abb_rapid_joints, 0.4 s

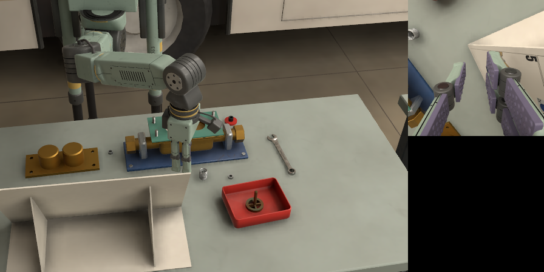R joints 7 112 -81 57 -76 109 -20, 789 243 180, 0 0 -100, 96 -28 0, 24. Torso joints 604. Base. Camera 1814 241 1130, -76 3 -65, 2 100 3
MoveAbsJ [7.4,111.7,-80.9,56.8,-76.0,108.9,-20.0], vmax, fine, tool0;
g_MoveTo 23.7;
Set_torso [604.3];
Set_base [0.0,0.0,0.0];

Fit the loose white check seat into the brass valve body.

MoveAbsJ [19.4,113.3,-78.8,60.4,-74.1,110.7,-9.6], vmax, fine, tool0;
Set_base [-0.1,-0.2,0.0];
